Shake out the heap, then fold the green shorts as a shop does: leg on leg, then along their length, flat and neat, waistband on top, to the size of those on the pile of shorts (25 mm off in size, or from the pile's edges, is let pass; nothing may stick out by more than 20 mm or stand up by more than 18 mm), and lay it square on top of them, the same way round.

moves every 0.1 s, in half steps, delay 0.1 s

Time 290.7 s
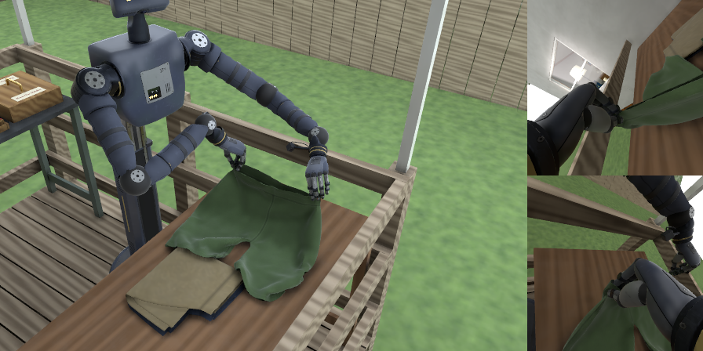C536 R478758622498600503596501526000t516542624i521552626m505548626r488547622l472549609e405725552 L548758576513587452528543586000t515461625i521449626m505452626r488453622l472451609e506716683

R517526527505500494500 L517526527507496495500
R516524526505500496500 L516526526508496493500
R514524525505500496500 L515524524507498495500
R513522523505500496500 L514522521505498494500
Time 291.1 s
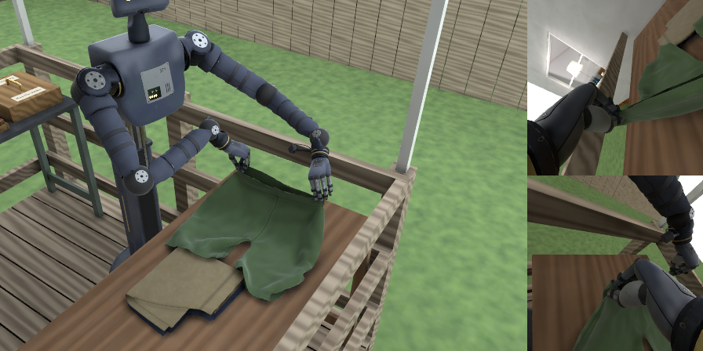C536 R481764628502600507596497526000t516542624i521552626m505548626r488547622l472549609e405728557 L552765582519589457528537589000t515461625i521449626m505452626r488453622l472451609e506717685

R512522520505500496500 L512520520505498494500
R512520520505500496500 L512518520507498495500
R510518519505500496500 L512518520505496496500e505496507
R509516518505500496500 L511516517505496496500e503496506
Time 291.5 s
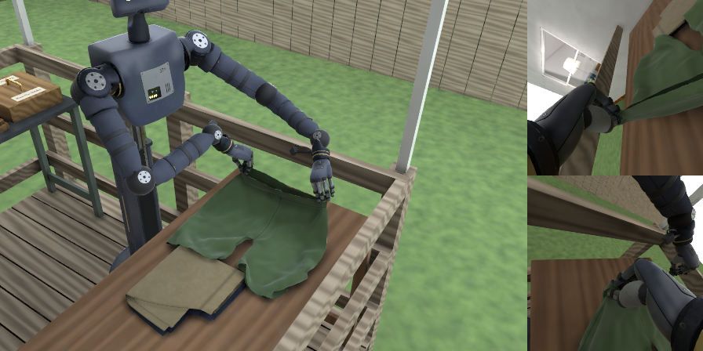C536 R485769632505599510596493526000t516542624i521552626m505548626r488547622l472549609e405731561 L555770586522590461528532591000t515461625i521449626m505452626r488453622l472451609e506717687

R509514518504500497500 L510514516505498496500
R510512516504500497500 L507512513504498497500
R507512513 L507512513504498497500
R503506506 L505506507
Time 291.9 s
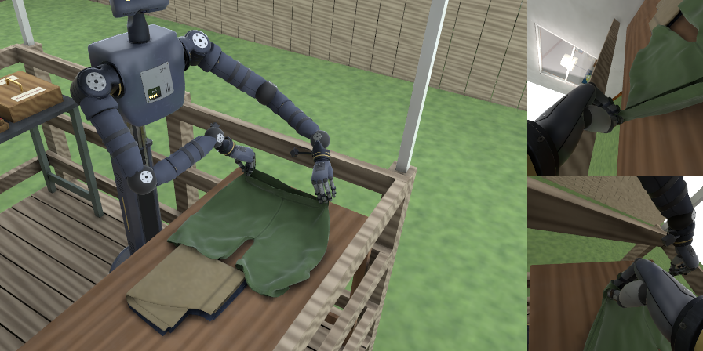C536 R487773636507599512596490526000t516542624i521552626m505548626r488547622l472549609e406733564 L557773590525590464526529592000t515461625i521449626m505452626r488453622l472451609e506717688

R501500503501500498500
hold
hold
hold
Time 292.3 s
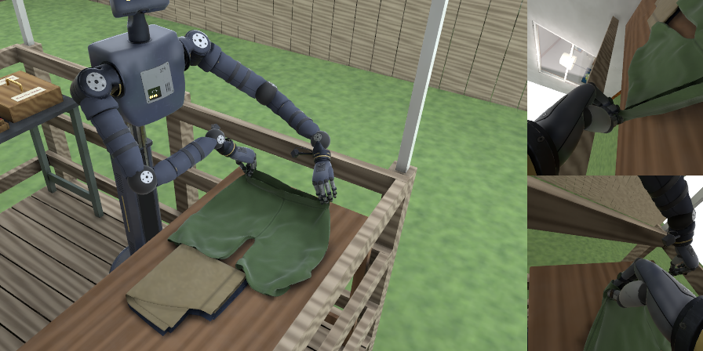C536 R487774636507599513596490526000t516542624i521552626m505548626r488547622l472549609e405733564 L558774591526590465526528592000t515461625i521449626m505452626r488453622l472451609e506717688

hold
hold
Re509490491
Re518478482
Re522472480
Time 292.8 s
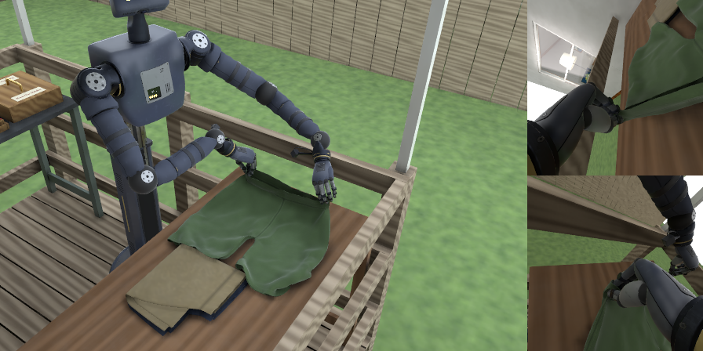C536 R487774636507599513596489526000t516542624i521552626m505548626r488547622l472549609e407731562 L558774591526590465526528592000t515461625i521449626m505452626r488453622l472451609e506717688

R501498503 L501498503501500498500
R502500505499500502500 L503500506
R503502511497500501500 L506504510503500499500
R507502513496500500500 L508504511504500497500
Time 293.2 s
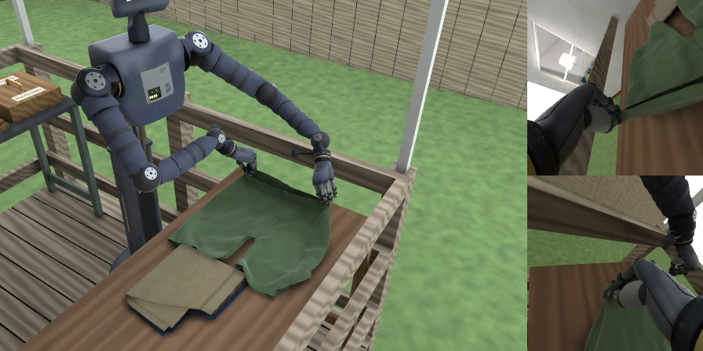C536 R488774637507599512596490526000t516542624i521552626m505548626r488547622l472549609e410729562 L558775592526590466527527593000t515461625i521449626m505452626r488453622l472451609e506717688

R509504514495500502500 L507504513
R508506515495500502500 L508506515504498497500
R510506519495502502500 L510508516505498496500
R510508519493502501500 L511506517505498496500
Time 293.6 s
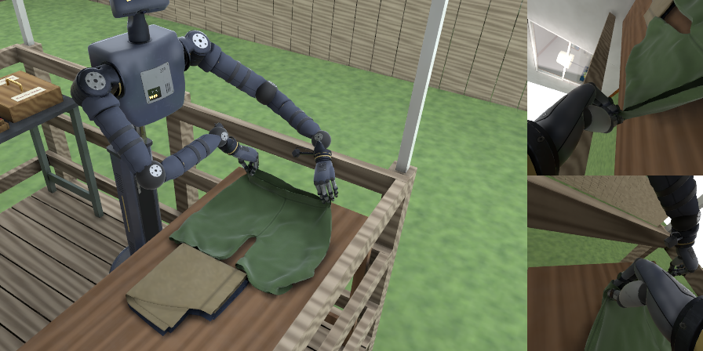C536 R490776641506600508596493526000t516542624i521552626m505548626r488547622l472549609e413729567 L560777595528591469527524593000t515461625i521449626m505452626r488453622l472451609e506717689

R510508519493500501500 L510506519505498496500
R511508522493500501500 L510508519505500496500
R511508522493500501500 L510508519505500496500
R512508520493500501500 L512508520505498496500
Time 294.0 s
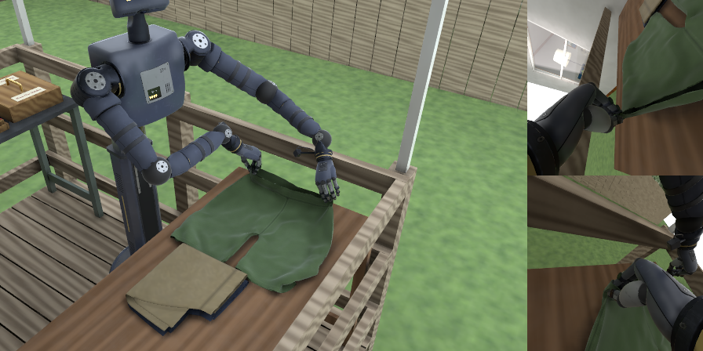C536 R492779645505600502596495526000t516542624i521552626m505548626r488547622l472549609e417729573 L563779599531591472527520594000t515461625i521449626m505452626r488453622l472451609e506717691

R512508520493500501500 L512508520505498496500
R512508520493500501500 L510510519506498497500
R510506519493500501500 L511508517506500497500
R511506517495500502500 L510506516505500496500
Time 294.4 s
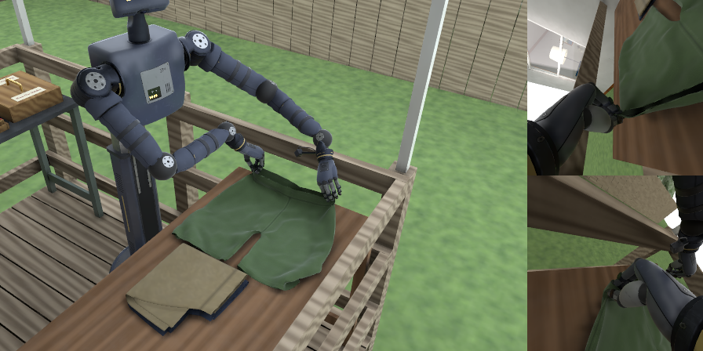C536 R495781649504600496596497526000t516542624i521552626m505548626r488547622l472549609e421729579 L565781604534591476526515595000t515461625i521449626m505452626r488453622l472451609e506717692

R510506516495502502500 L509504514
R509506514495502502500 L507506513504498497500
R507504513496500500500 L505504512504498497500
R504502509497500501500e513488509 L506502510504500497500
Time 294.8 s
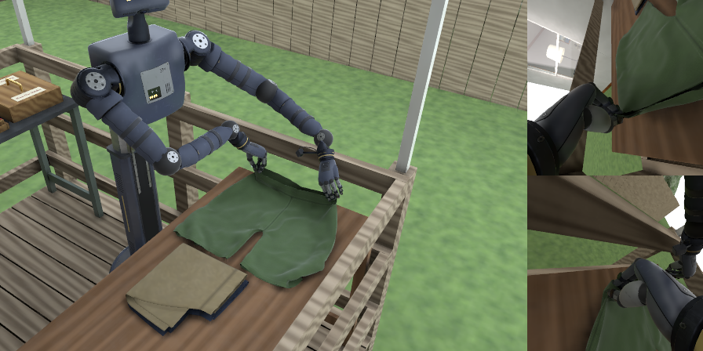C536 R497783652503600493597499526000t516542624i521552626m505548626r488547622l472549609e423729585 L567783607536591478526513596000t515461625i521449626m505452626r488453622l472451609e506717693

R503500506e513488505 L503500506
hold
hold
R497496501498500499500
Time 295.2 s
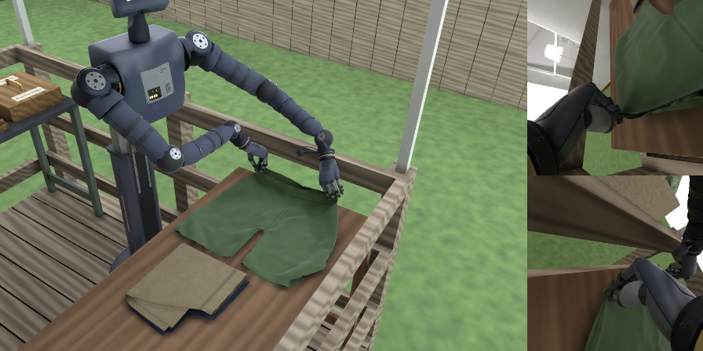C536 R498783653502600492597500526000t516542624i521552626m505548626r488547622l472549609e425727585 L568783607536591479526512596000t515461625i521449626m505452626r488453622l472451609e506717693

hold
L500498500
hold
hold
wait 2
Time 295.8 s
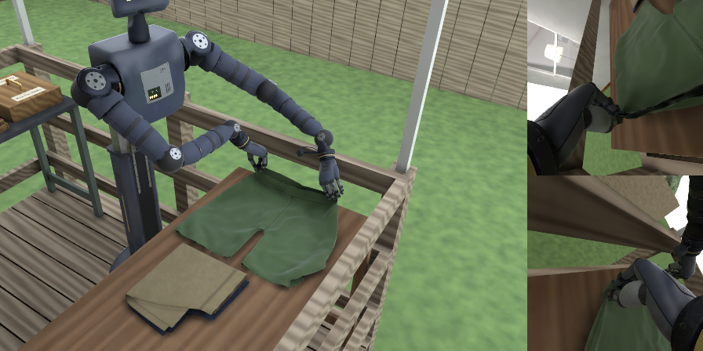C536 R498783653502600491597500526000t516542624i521552626m505548626r488547622l472549609e425727585 L568783607536591479526512596000t515461625i521449626m505452626r488453622l472451609e506717693

R500498500t505537478i497476488m500489493r500502500l500501500 Lt505460478i497523489m501510493r499498500l500498500
Rt502519491i499491496m500499497r499508500l499507500 Lt502482491i499506496m500496498r499489501l498492501
Rt499496499i499506499m499512500r500514500l499512500 Lt500508499i500486500m501485500r499479500l499482501
Rt498487501i499513500m498514500l500514500 Lt500519500i499480500m501477500r500479500l500480500
Rt499484501i499514499m498514500r501508499 Lt500522500i499479499m502480499r501489499
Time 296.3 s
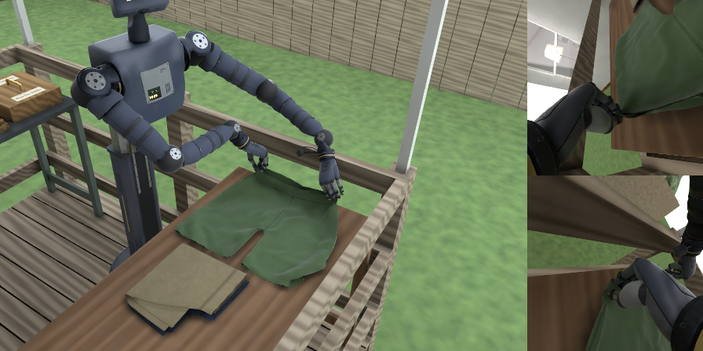C536 R498783653502600491597500526000t516542623i521556626m505555625r487557622l471558609e425727585 L568783607536591479526512596004t515462623i521443626m504443625r487438622l471439610e506717692

Ri500510499m499508500r500506500l501507500 Lt500515501i500487500m500488500r501493500l501492499
Rt500496500i500503499m500502500r500504500 Lt500504500i500496499l501495499
Ri500498500 Li500501500m500499501
hold
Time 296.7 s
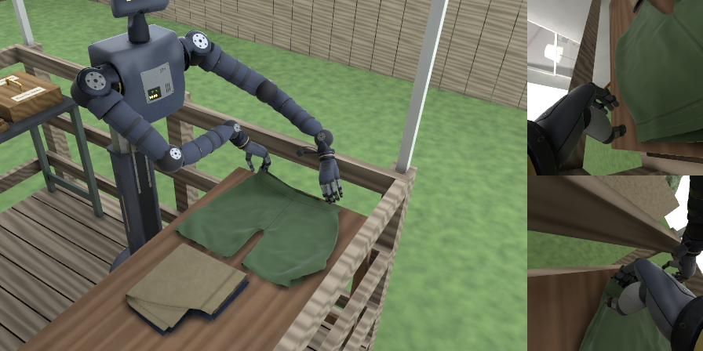C536 R498783653502600491597500526023t515528624i521567625m504565625r488564622l472567609e425727585 L568783607537591479526512596038t515480624i521427625m504427625r488428622l472426609e506717693

Rt500501500 Lm500501500
Ri500499500
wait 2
R502488501502500501500 L499488502
R505476503 L501476503
